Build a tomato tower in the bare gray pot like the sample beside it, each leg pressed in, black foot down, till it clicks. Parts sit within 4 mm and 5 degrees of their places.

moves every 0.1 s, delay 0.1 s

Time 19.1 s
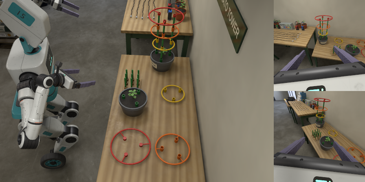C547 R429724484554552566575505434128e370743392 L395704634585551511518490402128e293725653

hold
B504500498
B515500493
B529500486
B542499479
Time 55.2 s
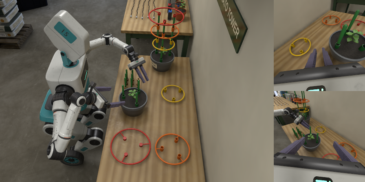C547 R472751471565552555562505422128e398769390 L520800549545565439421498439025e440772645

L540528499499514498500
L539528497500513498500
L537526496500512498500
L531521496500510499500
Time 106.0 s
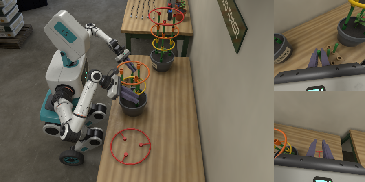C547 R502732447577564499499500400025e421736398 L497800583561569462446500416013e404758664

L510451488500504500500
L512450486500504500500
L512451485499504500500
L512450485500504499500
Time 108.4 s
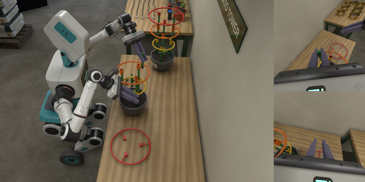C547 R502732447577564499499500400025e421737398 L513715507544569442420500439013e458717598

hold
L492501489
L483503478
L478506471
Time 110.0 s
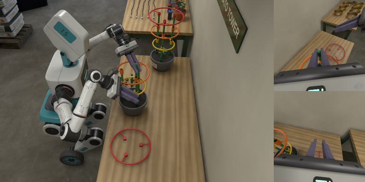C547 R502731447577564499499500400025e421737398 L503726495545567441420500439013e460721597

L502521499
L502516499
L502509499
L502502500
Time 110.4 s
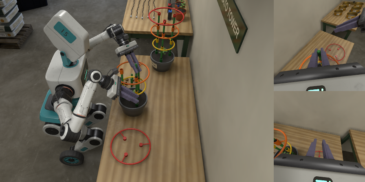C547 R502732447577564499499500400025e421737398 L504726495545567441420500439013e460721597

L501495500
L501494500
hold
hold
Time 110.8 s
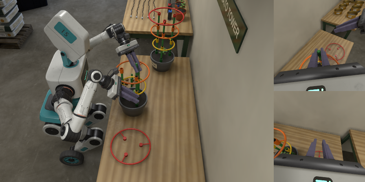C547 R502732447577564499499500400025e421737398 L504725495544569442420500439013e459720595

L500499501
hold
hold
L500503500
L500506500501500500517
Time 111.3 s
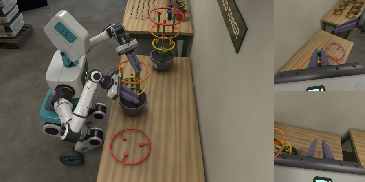C547 R502732447577564499499500400025e421737398 L504724495544569442420500439013e459719595

L500505500
L499502500500500500500
hold
hold
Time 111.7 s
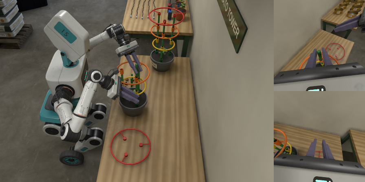C547 R502732447577564499499500400025e421737398 L504726495544569442421500439030e460720595

hold
L500500500
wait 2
L494488508
L488477518
L487472528
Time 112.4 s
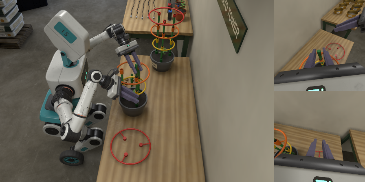C547 R502732447577564499499500400025e421737398 L503724496544569442420500439030e459719596

L490477535500499500500
L499490544500497500500
L507503551500497500500
L511513553500496501500
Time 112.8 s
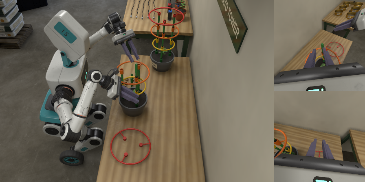C547 R502732447577564499499500400025e421737398 L499715511546568443422500438030e455717606

L510517552501496501500
L508522550501496500500
L506527549500496500500e486522541
L503532545500495500500
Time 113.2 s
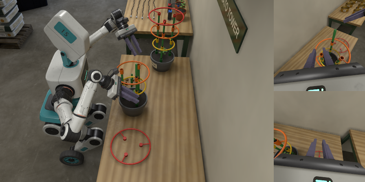C547 R502732447577564500499500400025e421737398 L503722534549569446426500433030e452726624

L500537541501495500500
L498542535501496501500
L496545531500496501500
L494548526500496501500
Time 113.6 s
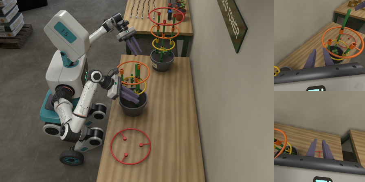C547 R502732447577564499499500400025e421737398 L503738552553568449430500428030e444737641

R500500500 L492550521501496501500
L490552517501496500500
L490552516500496500500
L490552516500496501500
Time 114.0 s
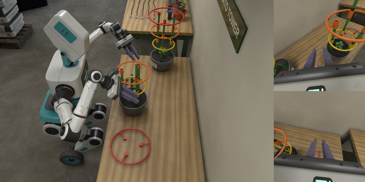C547 R502732447577564500499500400025e421737398 L500760562556569453435501424030e432749653

L489552515500496501500
L489552515500496500500
L490550515500496500500
L491542512
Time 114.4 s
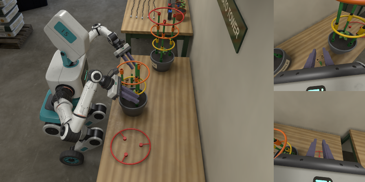C547 R502732447577564500499500400025e421737398 L495783569558568456440500420030e418756660

L493532509501498501500
L496518505
hold
L500500501500500500500
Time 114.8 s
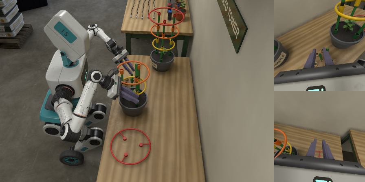C547 R502732447577564499499500400025e421737398 L492797573559569459443500418030e410758662

hold
hold
L503513498
L506526496
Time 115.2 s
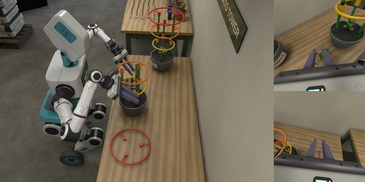C547 R502732447577564499499500400025e421737398 L492797573559569459443500418030e409758662

L506532496e506505499
L505530497
L504523497
L502517498
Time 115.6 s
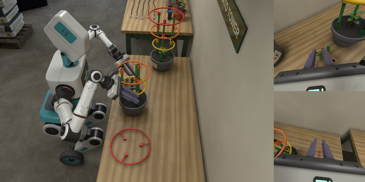C547 R502732447577564499499500400025e421737398 L495809572560569459443500418030e412761661

L501509499
hold
L500500500
L500499500500500500470
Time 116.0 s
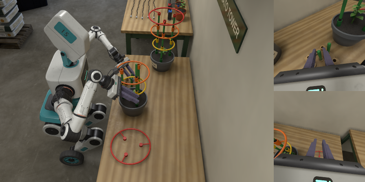C547 R502732447577564499499500400025e421737398 L495814571559569459443500418030e413763661

hold
hold
hold
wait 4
L500485500
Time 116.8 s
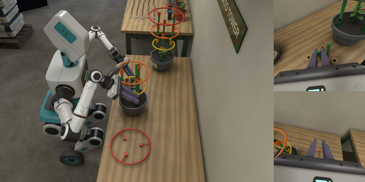C547 R502732447577564499499500400025e421737398 L495814571559569459443500418013e413763661

L500469500
L499459499
L498455497500501500500
L496451492500503500500
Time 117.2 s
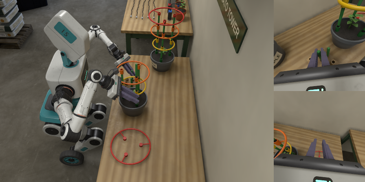C547 R502732447577564499499500400025e421737398 L495803571559569459443500418013e413760661

L494450489500504500500
L493449488500504500500
L492449487500504500500
L492449487499505500500e519483490
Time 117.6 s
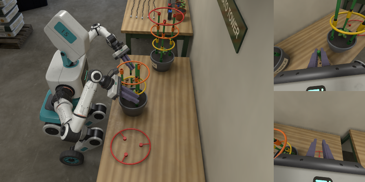C547 R502732447577564499499500400025e421737398 L493781567557569456439500421013e419755659

L493449487499505500500e519481490
L492448487500504500500e522479487
L492449487500504500500e522478485
L493450485500504500500e522476483
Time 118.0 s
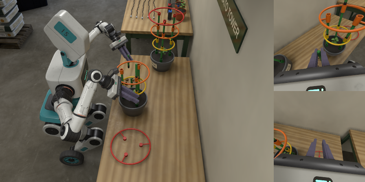C547 R502732447577564499499500400025e421737398 L489758561554569452434500425013e428747655

L494450483500505500500
L495451479500505500500
L497453475500505499500
L499457469499505499500
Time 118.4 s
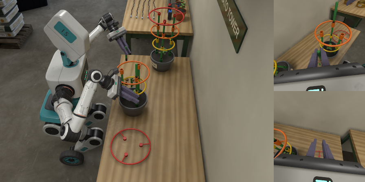C547 R502732447577564499499500400025e421736398 L486736554550569448428500430013e438736646

L501461464499505500500
L505468459500505500500
L507476456500504499500
L508485461499503499500
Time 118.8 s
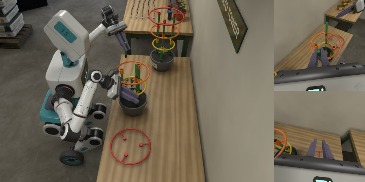C547 R502732447577564499499500400025e421736398 L487719538545570445423500436013e447723630

L507492470499503499500
L504497484
hold
L500500500
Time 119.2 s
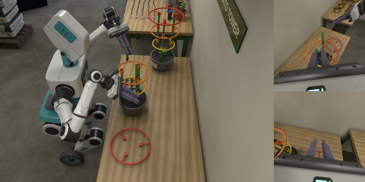C547 R502732447577564499499500400025e421736398 L489715525544569443420500440013e452718619

hold
hold
hold
L492502489
L483504478
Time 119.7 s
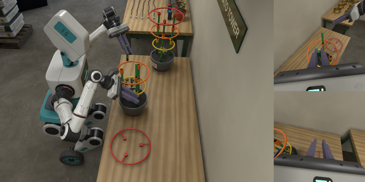C547 R502732447577564499499500400025e421736398 L489715525544569442420500440013e452718619

L479507471
L480509473
L487511483e500497494
L494513493e500502502
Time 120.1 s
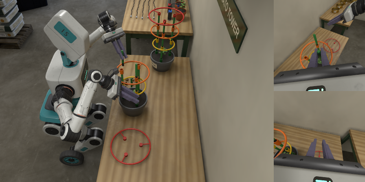C547 R502732447577564499499500400025e421736398 L482717514544569443421500439013e452716613

L499512499
L500510500
L500511500
L500513501
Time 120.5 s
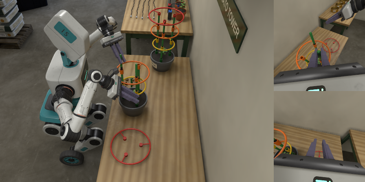C547 R502732447577564499499500400025e421737398 L480723512544569442420500440013e453717614

L500514501
L500513500
L501518500
L501522500
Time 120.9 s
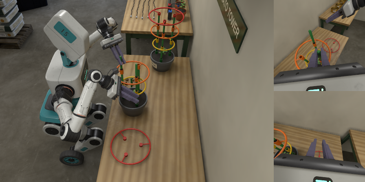C547 R502731447577564499499500400025e421736398 L480726513545567441420500439013e453719616

L502523499
L503522499
L503516499
L502510499
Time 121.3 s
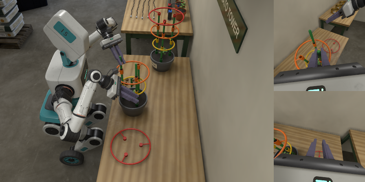C547 R502732447577564499499500400025e421737398 L480726513546566441420500439013e453720617

L502502499
L501496499
L501494500
hold
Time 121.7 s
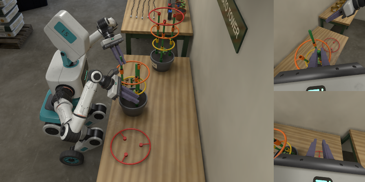C547 R502732447577564499499500400025e421737398 L480726512544569442420500440013e453719615

L500498500
hold
L500500500
L500503500
L500505500500500500517
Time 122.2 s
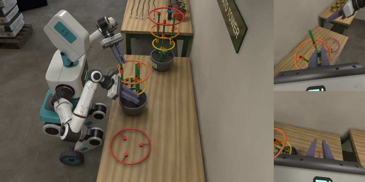C547 R502732447577564499499500400025e421736398 L480724512544569442420500440013e453718615

L500504500
hold
hold
hold
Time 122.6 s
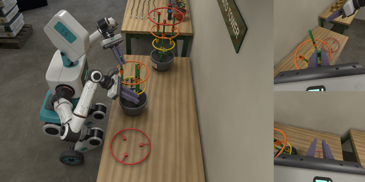C547 R502732447577564499499500400025e421736398 L480726512544569442420500440021e453719615

hold
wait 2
L494488509
L487478518
L482479527
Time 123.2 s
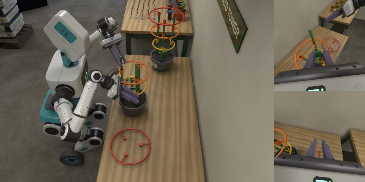C547 R502732447577564499499500400025e421737398 L479724514544569443420500440030e453718616

L482490532
L486512535500499500500
L490533535
L494544534
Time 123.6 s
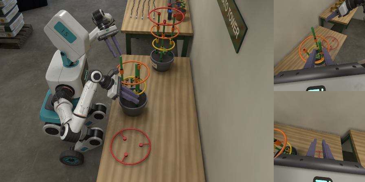C547 R502732447577564499499500400025e421737398 L472721527545569442421500439030e448719626

L496546532500499501500
L500548530
L503548528e474533534
L507549525
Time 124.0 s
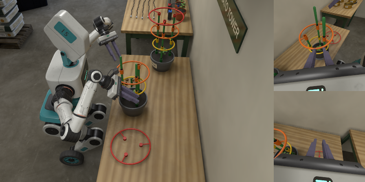C547 R502732447577564500499500400025e421737398 L470741541545568443422500438030e441735643

L510549523501499500500
L514550521
L517550519500499500500
L521549516500499500500
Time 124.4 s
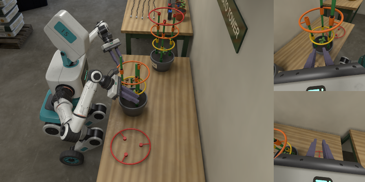C547 R502732447577564500499500400025e421737398 L474762551546569444422500437030e428749655

L523549513
L525548512500499500500
L525546512500498500500
L521539509
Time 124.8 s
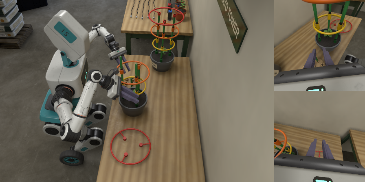C547 R502732447577564499499500400025e421737398 L484784558546569444423500437030e419758659

L516530507
L508516504
L502505501
hold
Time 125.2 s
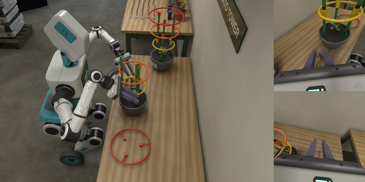C547 R502732447577564499499500400025e421737398 L491797561547569444423500436030e417762660

hold
L502512498
L504526495
L504532494e506508496
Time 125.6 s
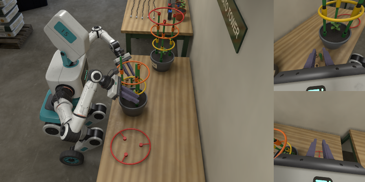C547 R502732447577564499499500400025e421736398 L492799560547569444423500436030e418762659

L504530495e506506496
L503523497
L502516498
L501508499
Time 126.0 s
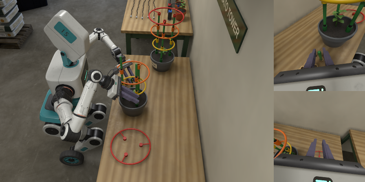C547 R502732447577564499499500400025e421737398 L493812558547569444423500436030e420766658

hold
L500500500
L500500500501500500470
hold
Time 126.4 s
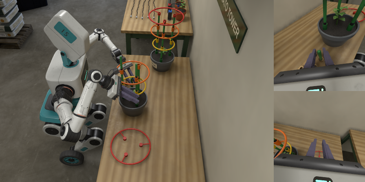C547 R502732447577564499499500400025e421737398 L494814558547569445424500436030e420767658

hold
hold
hold
hold
L500485500
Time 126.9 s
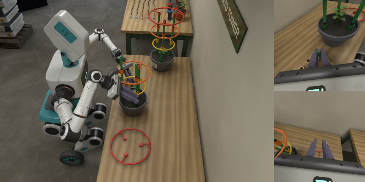C547 R502732447577564499499500400025e421737398 L494814558547569445423501436013e421767658

L500469500
L501460499
L504456498
L508452496500499501500
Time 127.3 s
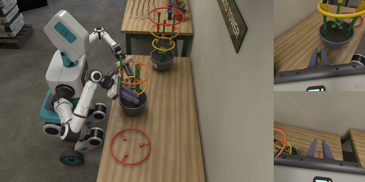C547 R502732447577564499499500400025e421737398 L494800558547569445424501436013e422764658

L511450495
L513449494
L513449494499499499500e522482488
L514450494e521480486
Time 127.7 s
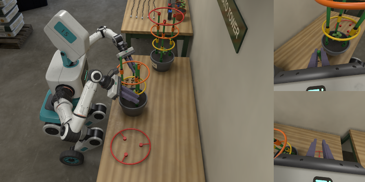C547 R502732447577564499499500400025e421737398 L499778555547569445424500435013e430758654

L514450494500499500500e522479484
L514450494500499500500
L514450493
L514449492500499499500
